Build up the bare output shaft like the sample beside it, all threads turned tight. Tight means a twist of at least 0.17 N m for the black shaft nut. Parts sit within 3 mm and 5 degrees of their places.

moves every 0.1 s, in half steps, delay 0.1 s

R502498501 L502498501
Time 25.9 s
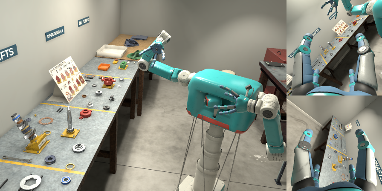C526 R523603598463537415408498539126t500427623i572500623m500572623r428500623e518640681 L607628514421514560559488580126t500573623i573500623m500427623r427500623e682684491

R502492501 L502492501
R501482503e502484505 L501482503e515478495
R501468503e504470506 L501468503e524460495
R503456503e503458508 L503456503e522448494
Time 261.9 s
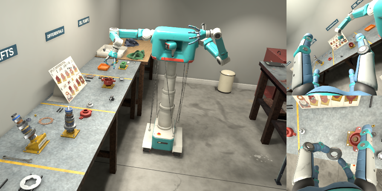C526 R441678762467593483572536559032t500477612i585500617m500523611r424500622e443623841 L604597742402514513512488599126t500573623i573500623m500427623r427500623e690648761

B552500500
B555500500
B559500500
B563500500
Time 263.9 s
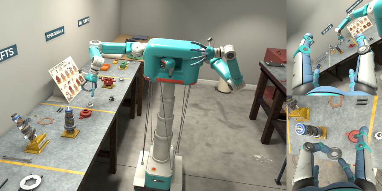C526 R420678624467593483572536560032t500478611i581500620m500523612r425500622e422623701 L584597605402514513512488599126t500573623i573500623m500427623r427500623e669648621

Rt500513491m500479486 B546500500
B541500500
B535500500
B530500500
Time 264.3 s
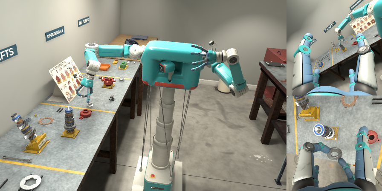C526 R417678601467593484572536560032t500478611i580500620m500523612r425500622e419623681 L580597581402514513512488599126t500573623i573500623m500427623r427500623e666648601

B525500500
B519500500
B512500500
B506500500
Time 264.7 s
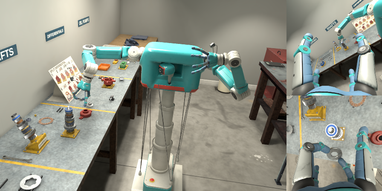C526 R415678591467593484572536560032t500478611i580500620m500523612r425500622e417623670 L579597571402514513512488599126t500573623i573500623m500427623r427500623e664648590

hold
hold
hold
hold
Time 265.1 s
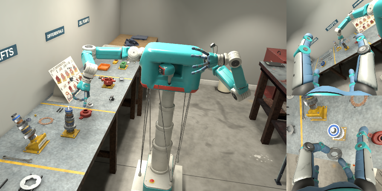C526 R415678589467593483572536560032t500478611i580500620m500523612r425500622e417623668 L578597569402514513512488599126t500573623i573500623m500427623r427500623e664648588

R496500498503500493500
R491504496509500484500
R485508494511498479500
R484512491512498475500
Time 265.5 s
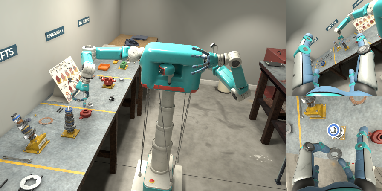C526 R414678588472595486574530561032t500478611i580500620m500523612r425500622e417624667 L579597569402514513512488599126t500573623i573500623m500427623r427500623e664648588

R484510491513498473500
R484510491513498473500
R487508495511500479500
R491506496509500484500
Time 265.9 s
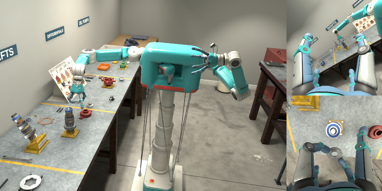C526 R411681586492600496577508564032t500478611i580500620m500523612r425500622e419628661 L578597569402514513512488599126t500573623i573500623m500427623r427500623e664648588

R494502498504500491500
hold
hold
hold
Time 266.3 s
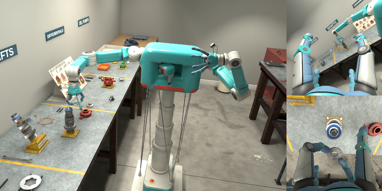C526 R410683585500600500577500564032t500478611i580500620m500523612r425500622e420630657 L578597569402514513512488599126t500573623i573500623m500427623r427500623e664648588

hold
R500496500
hold
hold
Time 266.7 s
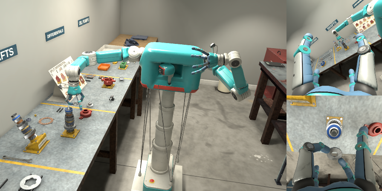C526 R410683585500600500577500564032t500478611i580500620m500523612r425500622e420630657 L578597569402514513512488599126t500573623i573500623m500427623r427500623e664648588

R499496502
hold
hold
R481504503
R462510504t500512492m500479485
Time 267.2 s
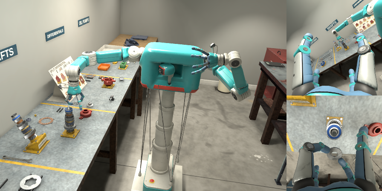C526 R409683585500600500577500564032t500478611i580500620m500523612r425500622e420630657 L578597569402514513512488599126t500573623i573500623m500427623r427500623e664648588

R453514504
R455514503
R471514503
R486514503
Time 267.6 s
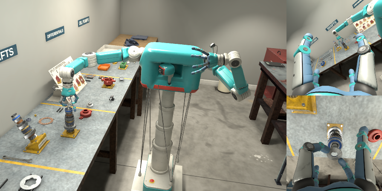C526 R400686585500600500577500564032t500478611i580500620m500523612r425500622e420632655 L578597569402514513512488599126t500573623i573500623m500427623r427500623e664648588

R495514502
R499514502
hold
hold
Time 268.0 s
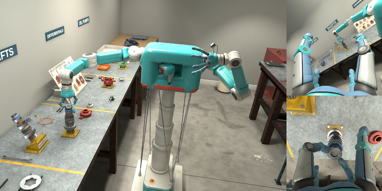C526 R399689586500600500577500564032t500477612i580500620m500523612r425500622e421633655 L579597569402514513512488599126t500573623i573500623m500427623r427500623e664648588

R500500500
hold
hold
R500504500
R500508500
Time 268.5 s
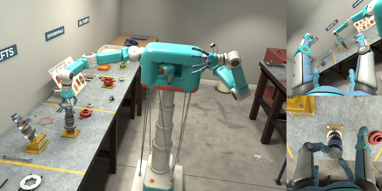C526 R399690586500600500577500564032t500477611i580500620m500523612r425500622e421633655 L579597569402514513512488599126t500573623i573500623m500427623r427500623e664648588

R500512500
R500512500
hold
R500504500
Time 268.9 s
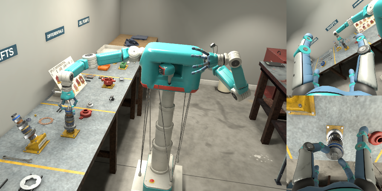C526 R399692586500600500577500564032t500477611i580500620m500523611r425500622e421634655 L579597569402514513512488599126t500573623i573500623m500427623r427500623e664648588

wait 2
Rt500510495m500481489
Rt500500505i501500499m500493503r501500500
Rt500479514i496500502m500520515r501500501
Rt500459513i497500501m500544513r502500501
Rt500454507i495500502m500550508
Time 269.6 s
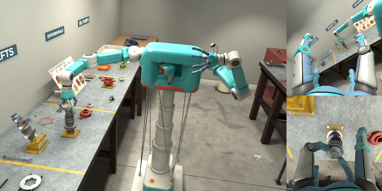C526 R399691586499600499577501564041t500470620i577500623m500524618r426500622e421634655 L579597569402514513512488599126t500573623i573500623m500427623r427500623e664648588

Ri498500500m500546504
Rt500484497i499500499m500526496
Ri502500498
Ri503500497
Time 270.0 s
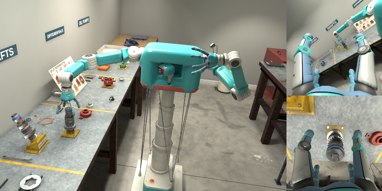C526 R399693585500600500577500564126t500430624i570500626m500570625r427500623e421635655 L578597569402514513512488599126t500573623i573500623m500427623r427500623e664648588

R499482502t500509500i495500497m500493499r509500500
R499458502t500513500i491500497m500488500r513500500
R506440511499500502500m500489500r512500500
R516438528497502507500t500508500i492500499m500489500r511500500
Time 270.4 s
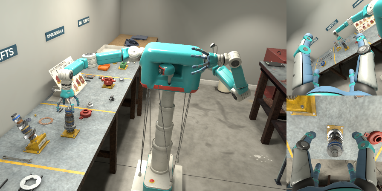C526 R399687586499600500577500564113t500437624i562500624m500563624r437500623e421633655 L578597569402514513512488599126t500573623i573500623m500427623r427500623e664648588

R525458549496506516500t500506500i490500500m500489500r512500500
R535490568495508524500t500505500i488500500m500489500r512500500
R542518576494510526500t500505500i489500500m500489500r512500500
R543536574494510526500t500506500i489500500m500489500r512500500
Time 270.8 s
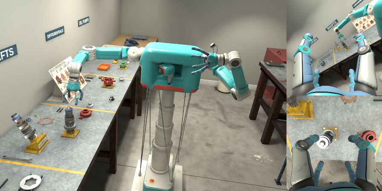C526 R403681595488599497579511560095t500444624i553500624m500553623r448500623e417624669 L578597569402514513512488599126t500573623i573500623m500427623r427500623e664648588

R539540563495508522500t500507500i488500500m500489500r512500500
R532536550498506516500t500508500i488500500m500488500r512500500
R519524532497504512500t500509500i488500500m500488500r512500500
R507510514t500509500i489500500m500489500r505500500
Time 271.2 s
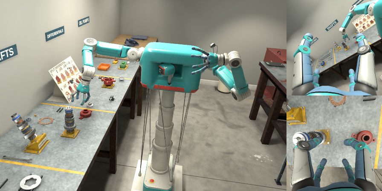C526 R412690610470595494579528554072t500453624i539500624m500539624r463500623e417615680 L578597569402514513512488599126t500573623i573500623m500427623r427500623e664648588

R502500505t500511500i494500500m500494500r505500500
Rt500512500i496500500m500496500r503500500
Rt500503499i494500499m500494499r506500499
Rt500503500i499500500m500498500r502500500
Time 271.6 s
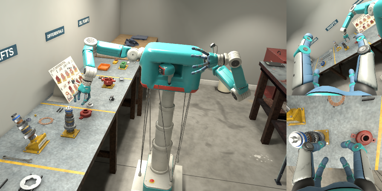C526 R412691611469595494579529554054t500464624i531500624m500531624r468500623e417614681 L578597569402514513512488599126t500573623i573500623m500427623r427500623e664648588

Rt500505498i494500498m500494498r506500498 B498500500
Rt500513497i485500495m500485495r514500495 B492500500
Rt500502500i501500500m500501500r501500500 B486500500
Rt500499501i505500501m500505501r496500501 B480500500
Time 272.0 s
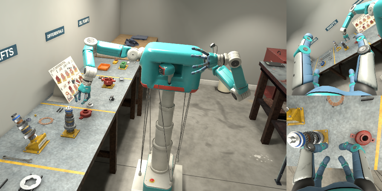C526 R412691612469595494579529554040t500471622i525500622m500525622r475500622e418614683 L579597570402514513512488599126t500573623i573500623m500427623r427500623e664648590

Rr492500503 B473500500
B467500500
B462500500
B457500500
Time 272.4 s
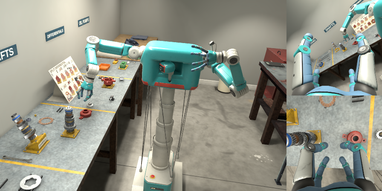C526 R414691624469595494579529554045t500470623i529500623m500529623r472500623e419614694 L580597582402514513512488599126t500573623i573500623m500427623r427500623e666648601

Rr499500500 B452500499
B447500499
B442500499
B439500499
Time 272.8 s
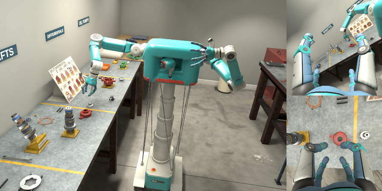C526 R417691644469595494579529554046t500470623i529500623m500529623r471500623e422614715 L583597602402514513512488599126t500573623i573500623m500427623r427500623e669648622

B436500499
B433500499
B431500499
B429500499
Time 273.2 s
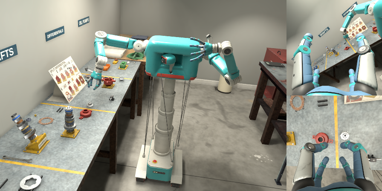C526 R421691672469595494579529554046t500470623i529500623m500529623r470500623e427614743 L588597630402514513512488599126t500573623i573500623m500427623r427500623e673648650

B428500498
B428501498
B428501499
B429500501
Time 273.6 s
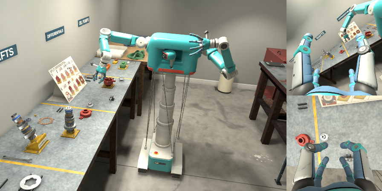C526 R426691708469595494579529554046t500470623i529500623m500529623r470500623e431614775 L592597665402514514512488599126t500573623i573500623m500427623r427500623e678648681

B430500501
R500498500 B431500501
B434500501
B437500501
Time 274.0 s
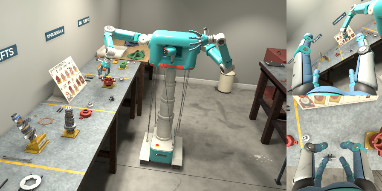C526 R431691739469595494579529554046t500470623i529500623m500529623r470500623e436614806 L597597696402514514512488599126t500573623i573500623m500427623r427500623e682648711

B440500501
B443500501
B448500500
B453500500
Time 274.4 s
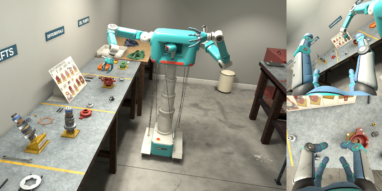C526 R435691765469595494579529554046t500470623i529500623m500529623r470500623e440614832 L601597722402514514512488599126t500573623i573500623m500427623r427500623e686648738

B458500500
B463500500
B469500500
B475500500
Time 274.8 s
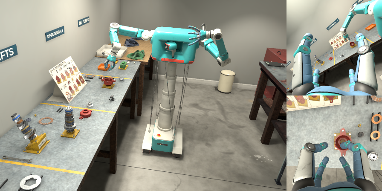C526 R438691782469595494579529554046t500470623i529500623m500529623r470500623e443614851 L604597740402514514512488599126t500573623i573500623m500427623r427500623e689648756

B481500500
B487500500
B493500500
hold
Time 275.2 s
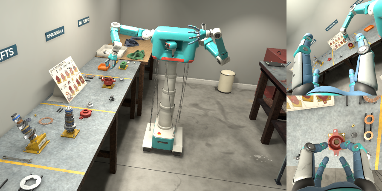C526 R439691790469595494579529554046t500470623i529500623m500529623r470500623e444614859 L605597747402514514512488599126t500573623i573500623m500427623r427500623e691648765

hold
hold
hold
hold
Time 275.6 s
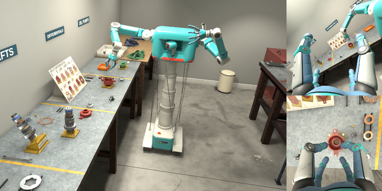C526 R439691790469595494579529554046t500470623i529500623m500529623r470500623e445614860 L605597747402514514512488599126t500573623i573500623m500427623r427500623e691648766

hold
Re498518504
Re497530512
Re497538512
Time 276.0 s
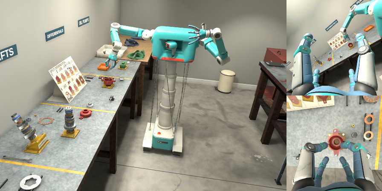C526 R439691790469595494579529554046t500470623i529500623m500529623r470500623e444616860 L605597747402514514512488599126t500573623i573500623m500427623r427500623e691648766

Re498542510
Re498544510
R499498502e501542509
Re500522504
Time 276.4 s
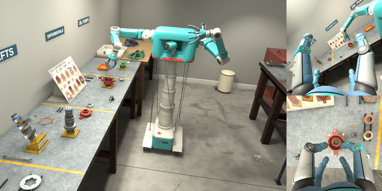C526 R439691790469595494579529554046t500470623i529500623m500529623r470500623e444624863 L605597747402514514512488599126t500573623i573500623m500427623r427500623e691648766

hold
hold
hold
hold
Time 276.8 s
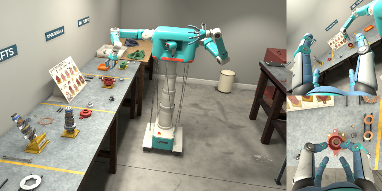C526 R439691790469595494579529554046t500470623i529500623m500529623r470500623e444627863 L605597747402514514512488599126t500573623i573500623m500427623r427500623e691648766

R505512526
R509528551
R512540570
R514546577e509468542
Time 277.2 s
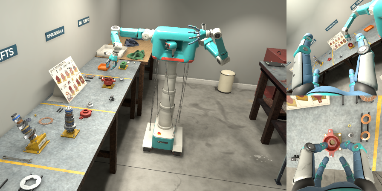C526 R440695797469595494579529554046t500470623i529500623m500529623r470500623e444624867 L605597747402514514512488599126t500573623i573500623m500427623r427500623e691648766

R515552580500498500500e510480545
R513558574
R508570555
R504582532
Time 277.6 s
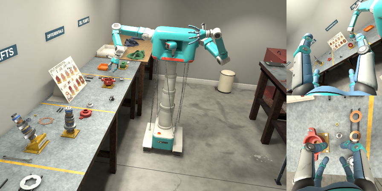C526 R443706812469595494579529554046t500470623i529500623m500529623r470500623e446620877 L605597747402514514512488599126t500573623i573500623m500427623r427500623e691648766

R501576513
R500560504
R501532503
hold
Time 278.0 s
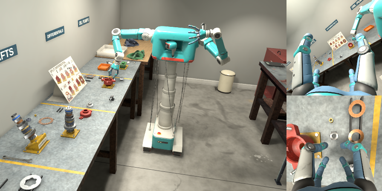C526 R443722816469595494579529554046t500470623i529500623m500529623r470500623e447633880 L605597747402514514512488599126t500573623i573500623m500427623r427500623e691648766

hold
R500498500
hold
R499498502
R488502502501506492500e501504503
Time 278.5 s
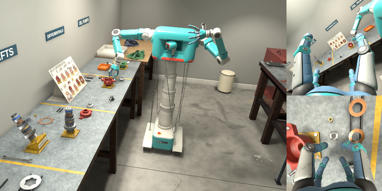C526 R443723816469595494579529554046t500470623i529500623m500529623r470500623e447635880 L605597747402514514512488599126t500573623i573500623m500427623r427500623e691648766

R476506501501514481500
R468510500501518477500
R465510501502520475500
R467510502501522472500
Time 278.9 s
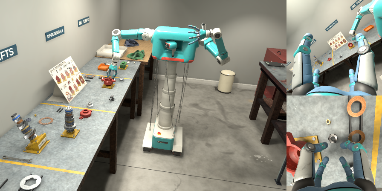C526 R440725816478597497585521549046t500470623i529500623m500529623r470500623e447635879 L605597747402514514512488599126t500573623i573500623m500427623r427500623e691648766

R470514500500520474500
R476522501501514481500
R485530500500508489500
R495536502
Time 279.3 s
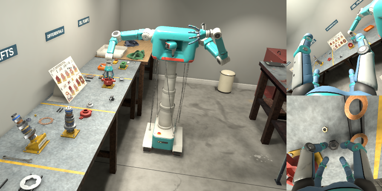C526 R433728816496600500593503536046t500470623i529500623m500529623r470500623e448640877 L605597747402514514512488599126t500573623i573500623m500427623r427500623e691648766

R499532502
R499518502
hold
R500498500
